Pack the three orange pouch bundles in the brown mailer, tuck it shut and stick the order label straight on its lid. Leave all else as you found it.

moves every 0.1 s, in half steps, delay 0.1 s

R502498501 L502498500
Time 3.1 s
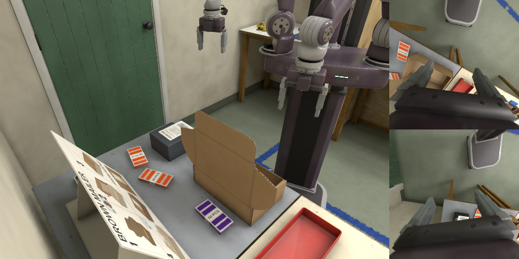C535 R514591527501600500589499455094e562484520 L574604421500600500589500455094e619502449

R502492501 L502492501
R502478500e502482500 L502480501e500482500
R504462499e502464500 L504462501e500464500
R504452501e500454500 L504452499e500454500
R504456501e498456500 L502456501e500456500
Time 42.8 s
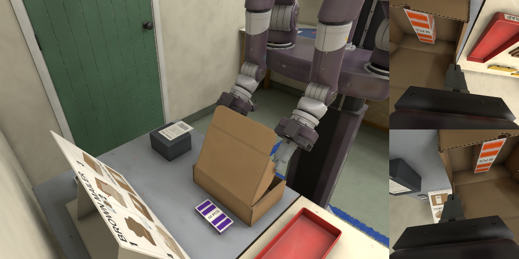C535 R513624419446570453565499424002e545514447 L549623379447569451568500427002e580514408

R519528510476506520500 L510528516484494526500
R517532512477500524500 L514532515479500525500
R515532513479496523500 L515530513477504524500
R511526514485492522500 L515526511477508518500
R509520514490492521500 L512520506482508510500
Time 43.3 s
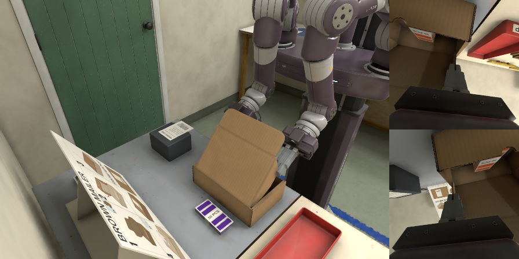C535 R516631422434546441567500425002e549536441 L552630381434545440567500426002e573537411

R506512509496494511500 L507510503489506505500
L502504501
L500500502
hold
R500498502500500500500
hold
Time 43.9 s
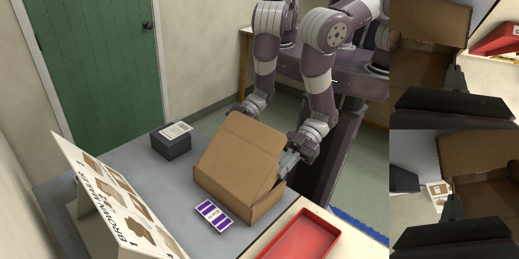C535 R516632423433543440568502426002e549541440 L553631381432542439566499425002e573542411

hold
hold
R502498501500500500520
hold
hold
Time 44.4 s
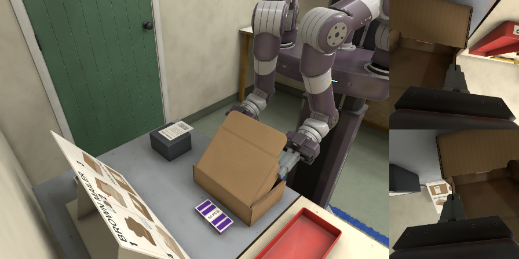C535 R516632423433543440567502426022e549541440 L553631381432542439566499425002e573542411

hold
hold
R511494510504500493500
R523488521511498487500
R523482529518494488500
R510480535525488492500
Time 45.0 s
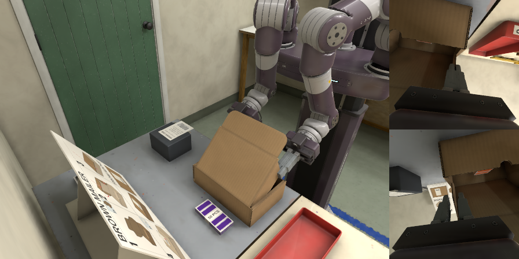C535 R520630427438553442570504428022e549534441 L553631381432542440566498425002e573542411

R494480536529482500500
R483482535530478503500
R479482532528476508500
R480480529528474508500
R486474526530474507500
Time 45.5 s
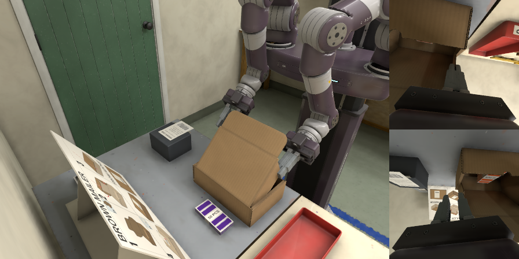C535 R517625434447565446581521445022e537521451 L553631381432542439566499425002e573542411

R493466524530474507500
R510446516528474508500
R528422504527476508503
R539408493529476510500
R544404488529474510518e597386564
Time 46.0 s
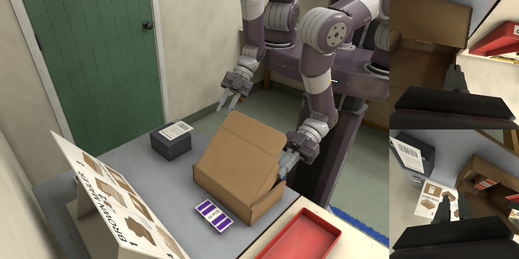C535 R520610437454575452589538473025e545498462 L552631382432542439566498425002e573542411

R536418469525476509500e586412562
R522434446523478509527
R504456419519480510500
R492474397514482509525
R485488393511484510500
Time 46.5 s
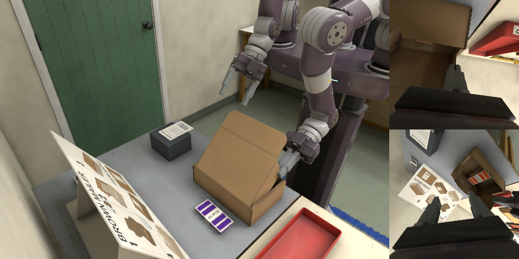C535 R523596422455579459587548499092e559484467 L553631382432542439566498425002e573542411

R485492399511484510500
R497508435506488509500
R513528476
R520536506
R518530514
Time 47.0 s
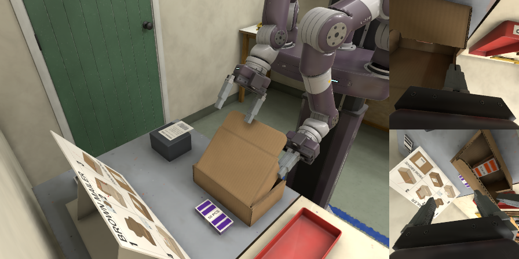C535 R523600408454579459584553508092e559490457 L553631382432542440566498425002e573542411

R518524516500500500500
R519524518502500500503
R516524517
R511524512
R508516508
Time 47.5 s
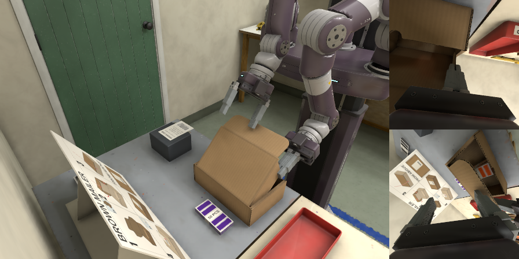C535 R526606411454579459584553508093e559493454 L553632382432541440566499425002e573543411

L500498500501498498520
R503500505
R501494504 L502496501
R501492504 L511492512506500492500
R501492504 L523486519511500487500
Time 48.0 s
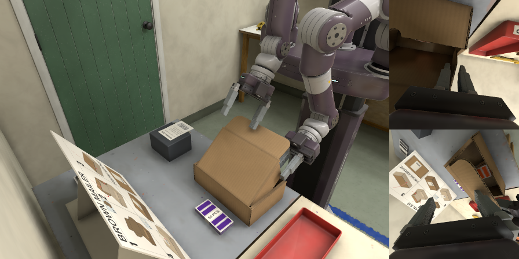C535 R527605411455579459585553508094e560493454 L554631383433545441566499425022e573540411

R503496505 L538482512517506484500
R505502505 L549484497520512481500
R512516507 L556494468521520483500
R517532512 L555502444520528489496
R523550519 L534504435517534492500
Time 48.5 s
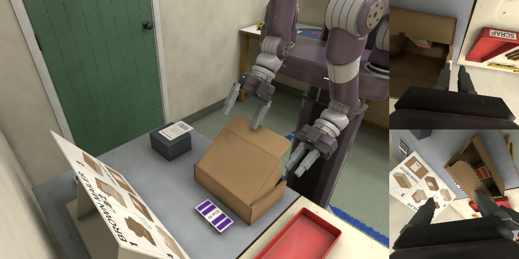C535 R529610413455579459585553508094e560495452 L566629376433562460554504416018e588528390

R526564523 L507502435513536493495
R524570523 L472500441508538492500
R517566521 L444500445506538490497
R509544514 L428498447506538490500
R502516508 L424498446506536490500
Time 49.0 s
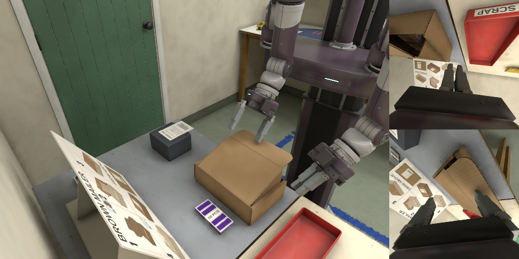C535 R534624417454579459584553508094e561509443 L554630361429569488524508403010e601521375

R494472499 L423498450506538490500
R486434491 L425500458506538492490
R472410476 L427504470506536492500
R459404464 L427508484506536492500
R465412471 L425516505504534489500
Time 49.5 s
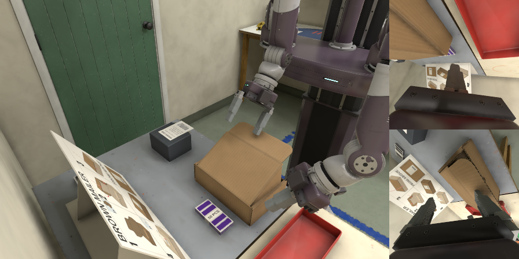C535 R527606412455579459585553509094e560495452 L534631353435574515492513401000e594527372

R483424488 L421524524503534485500
R511444514 L423528547502532483500
R537462537 L427532566504532483500
R534478533 L430534578504530483500
R518492516 L431536582503530485500
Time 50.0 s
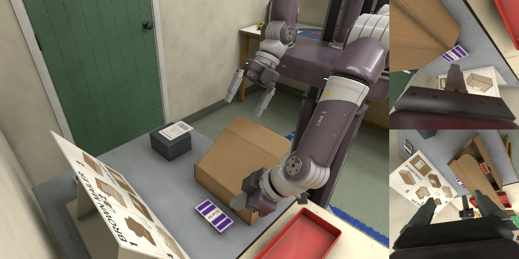C535 R531595416454579459584553509094e564485463 L515640367455582534466519408000e580542378

R503500503 L434536577503528487500
L441534571503526487500
L465524560504520489500
L492512547501512494500
L513502536
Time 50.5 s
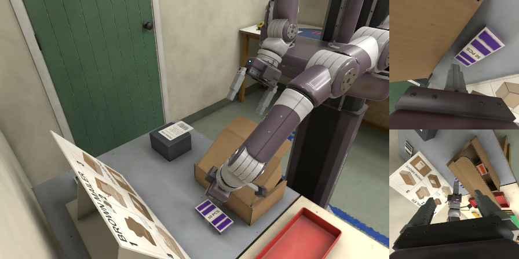C535 R531596416455579459584553509094e564485463 L505646382469586542452524416000e572559388

L521500530
L519498518502500501500
hold
hold
hold
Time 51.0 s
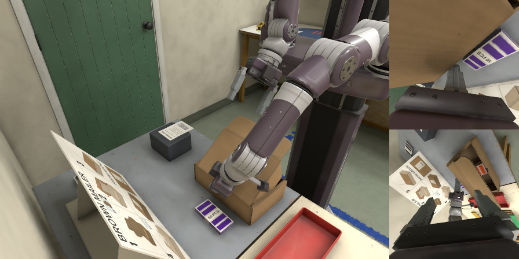C535 R531596416455579460584553509094e564485463 L508646385469585543452525416000e571553389

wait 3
R502498501
hold
hold
R511520512
R517540521500502500500
R513546520
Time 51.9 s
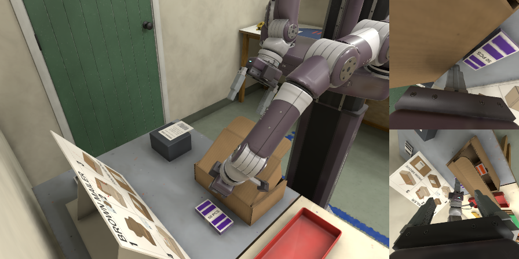C535 R533600418454579460584553508094e565487460 L508646385469585543452525416000e571553389

R504540509500502500500
R494532499
R488524494
R488522493
R489524490
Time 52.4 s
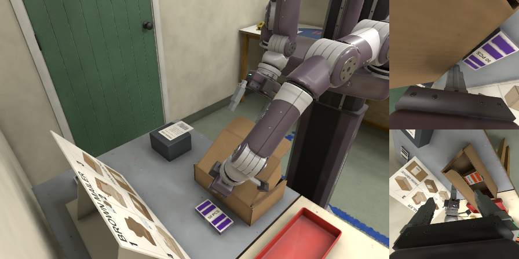C535 R532608418454580461585552508094e562494454 L508646384468585542452524416000e571553388

R491530490
R494536491497502503500
R492540492
R492540492
R488538491
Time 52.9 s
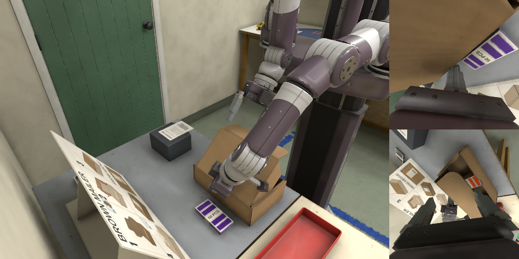C535 R531617417455580461585552508094e560503447 L508646384468585542452524416000e571553389

R487536489499500502495
R487536489
R488536491499500502488
R490536494
R495534497500502502481
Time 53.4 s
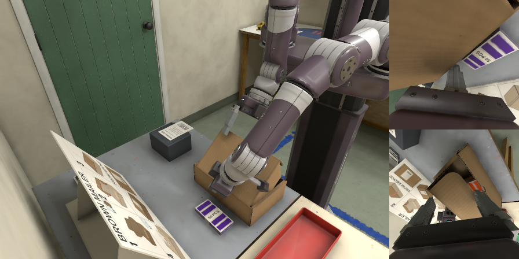C535 R528628414454579460585553508089e556512441 L508646384469585542452524416000e571553388

R498530499500502500500
R500528500501500498492
R503526503508500490500
R506524507514500482500
R506520507516500480500
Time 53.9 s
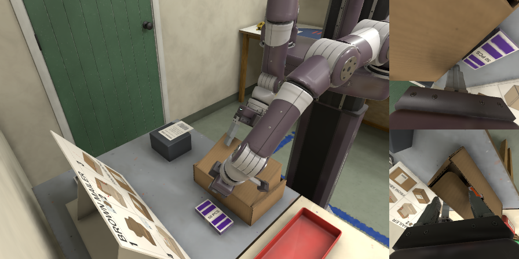C535 R528635414459584465588547510069e554517439 L508646384468585542452524416000e571553388

R506516507515500484500
R505510505508502490500
hold
hold
R500498502500500498500
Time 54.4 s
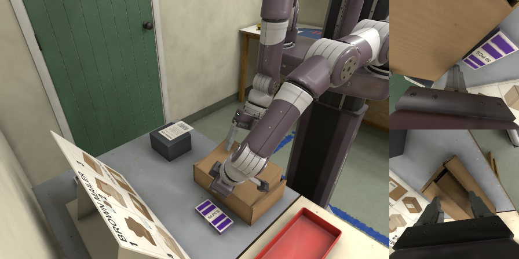C535 R529637415465589471591540513069e553517439 L508646384469585543452524416000e571553388

hold
hold
R497492505500502498516
R496484509500502498525
R506470525
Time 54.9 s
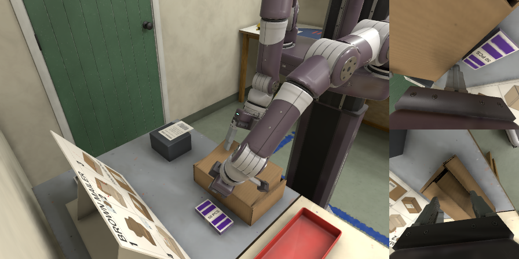C535 R529636415466589471591539513094e552515440 L508646384469585543452525416000e571553389

R514462542499500502497 L504496501
R505468550494492512500 L513480485
R489482548490484519492 L523462468500502500500
R467494551487480524500 L536444461
R450502557487478526494 L547434473500504500500
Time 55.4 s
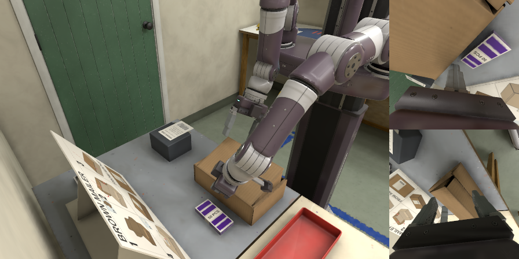C535 R528630425461585464586547518083e549512446 L511641380469585543451525416000e573547385

R441504563486478528500 L553440516
R442504567486478528493 L556452565
R442504569484478528500 L558458591
R443504571484478528493 L557462596
R441504571486478528500 L555474594
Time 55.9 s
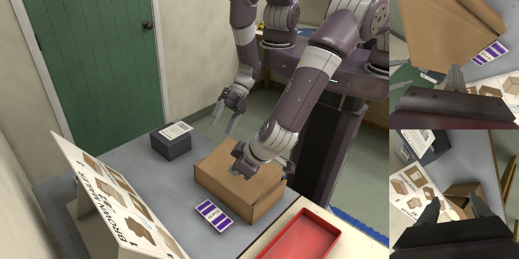C535 R512631443452567443566570527063e524526463 L526628392469585542451524416000e577522390

R442502569486478528493 L551492587
R444502568486476528500 L536526557
R445500570486476528493 L521556528
R446500570486478526500 L511562510
R450500567487478526497 L509552504
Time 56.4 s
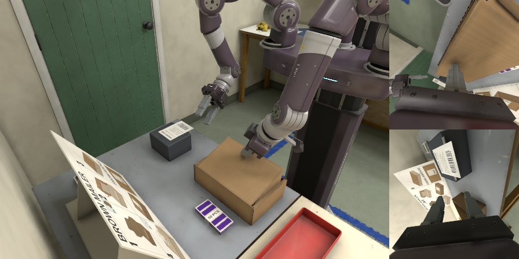C535 R497631460452546426541587527049e508538504 L534635405470585543450525417000e575523394

R460500557490482521500 L506540501
R473500541493486516500 L506530501
R486500520496492507500 L506530501
hold
hold
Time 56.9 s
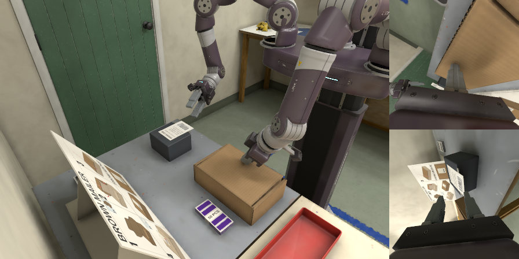C535 R491631469455536418528593525046e508543519 L534638405469584543450524417000e575526393

hold
hold
hold
R499498494
R496500491
R496500491
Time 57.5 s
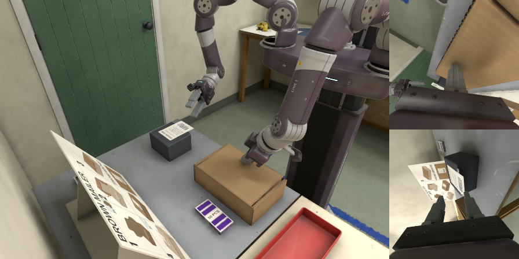C535 R491631469455536418528593525046e507543518 L534638405469584544450524417000e575526392

hold
hold
R499500494
R496514484
R490528474
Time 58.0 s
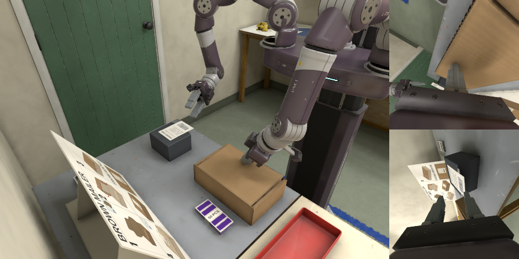C535 R490633468455536418528593525046e507544517 L534638405469584544450524417000e575526392

R483530469
R478524468500502500497
R477518471
R478514474
R486506483
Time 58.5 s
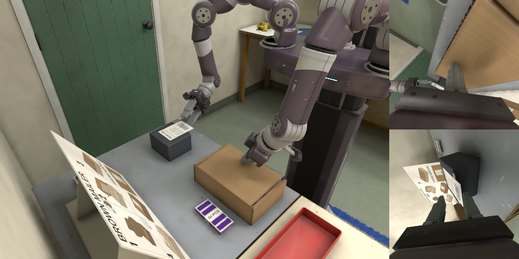C535 R485639461455535418528593524043e505550509 L534638405469584544450525417000e575526393

R494502493
hold
R500500498502500500460
R499500496502500500460
R499500496500500500462
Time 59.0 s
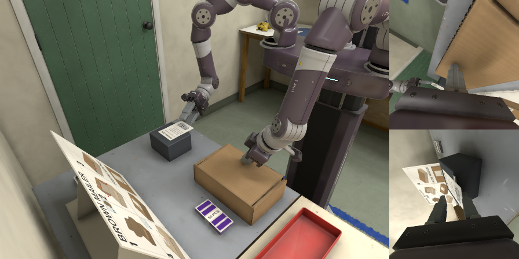C535 R485639460454536419529592525000e505550508 L534638405469584544450525417000e575526393

hold
hold
hold
R494478491 L504506499
R491456488 L504486493
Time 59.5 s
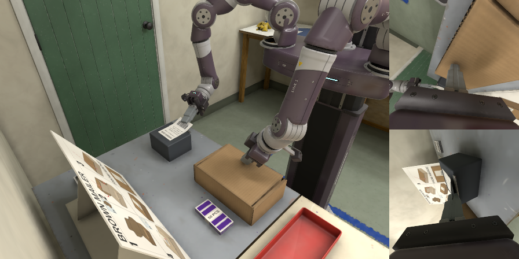C535 R484636460455536418529593525000e505548508 L534638405469585544450525417000e575526393

R486438483e494440485 L498474464e503486503
R491434479 L488468431
R517442465 L485468409
R547460444 L486470405
R567476427 L486478415
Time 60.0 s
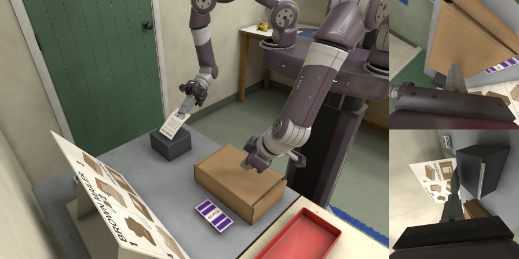C535 R486624452454536419529592525000e506534499 L530631388470585543450525417000e579525386

R579486416 L489484435
R582492413 L496490466
R584494413498500500500 L502496489
R583496415
R583498415
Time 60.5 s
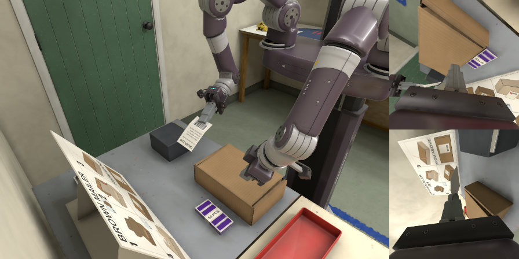C535 R508622428454537419529592525000e518534469 L529629379470585543450525417000e581527383

R584502413498500500500
R584504413
R585508415
R582510419
R569510433500502498500
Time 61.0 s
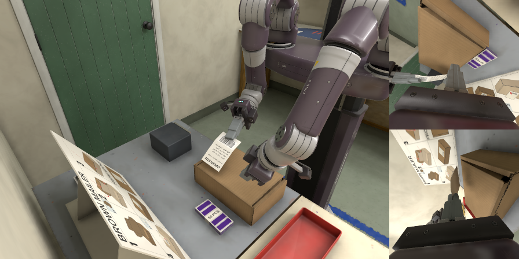C535 R528624406454536419528593525000e547536442 L529629379470585543450525417000e581527383

R550510451
R527504475
R511502493
hold
hold
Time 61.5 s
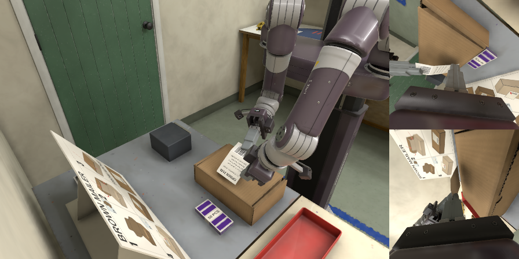C535 R532625401453536419529593525000e557536437 L529629379470585543450525417000e581527383

L500498502
R500498502
R501498504
R500498508 L499498502
hold
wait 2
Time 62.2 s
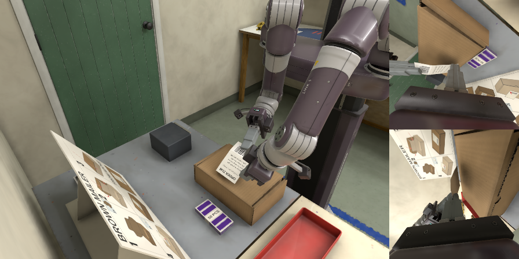C535 R532625402453536419529592525000e557536438 L528629379470585543450525417000e581527383

R485494522 L514504499493502504500
R463490544 L528510496484504510500
R441486565 L541514492477508516500
R428486578499498502500 L551518488471510517500
R422488588 L556520487469510517500
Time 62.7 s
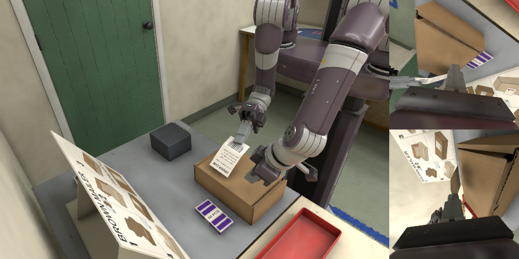C535 R522623414454536419529592525000e540535446 L536632376463587532445507417000e584522382

R422492588 L556520487469510517500
R424496588500500500500 L556518487469510517500
R423498586e401496622 L557520489470510519500e531502491
R423500586 L555522491470510519500e529512485
R422504588502500501500 L552526492468510520500
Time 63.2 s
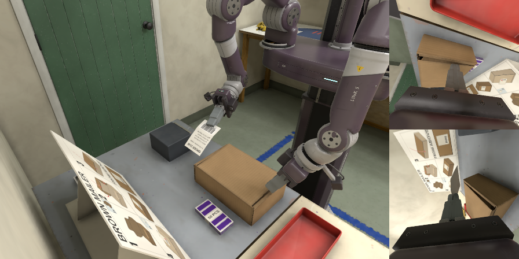C535 R502622435454536419528593524000e513535476 L550638373450586512440476424000e593522380

R422506588 L543532500467510518500
R425504585 L537536508467510518500
R434508577 L530542514468510520500
R445512564 L526542516468510520500
R465522543 L522538515473508515500
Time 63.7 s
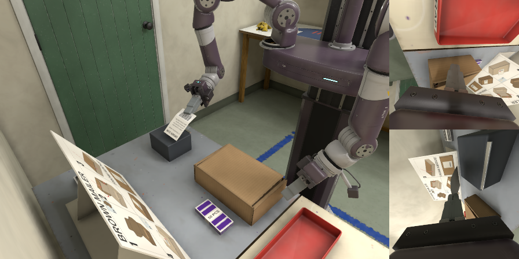C535 R484624456454536419528593525000e506535503 L559648375437577495440446441000e599534380

R485532522500500500500 L515528513480506511500
R503538512 L508514506
R511538512 L505504503497500503500
R513536511502500500500
R512534509
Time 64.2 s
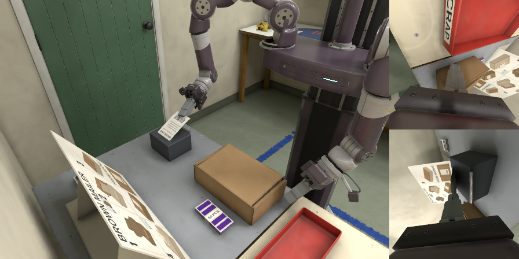C535 R484634460455536418528593525000e505544508 L562652377433573489442438447000e600540381

R510530506
R507524504500502500540
R504514501500500500540
R502504501500500500540
R502500500500500500514
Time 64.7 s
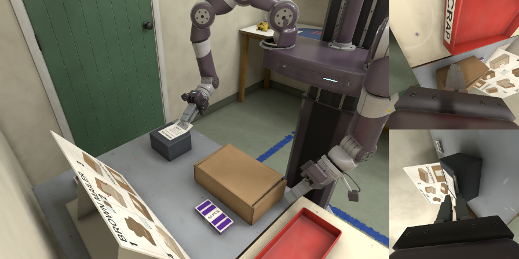C535 R485639461455536418528593525041e504550509 L561652377433573489442438447000e600540381

hold
hold
hold
hold
hold
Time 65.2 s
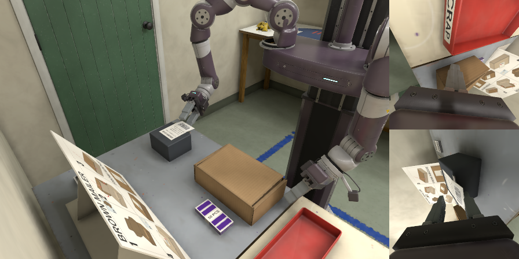C535 R485639461455536418528593525045e505550509 L561652377433573489442438447000e600540381

hold
hold
L504500499
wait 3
R520500516500500500504
R541504527502500500494
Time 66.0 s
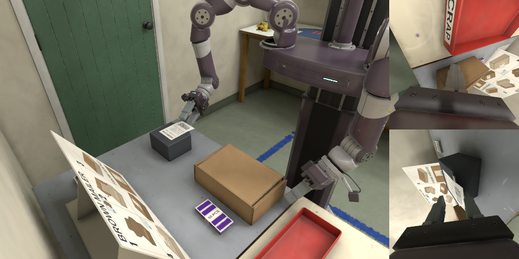C535 R485639461455536418528593525044e505550510 L562652376433573489442438447000e600541380

R555502506508500492500
R558500468514498482487
R562508432518496473500 L501500498
R564520411522494470487
R561534408524494470500
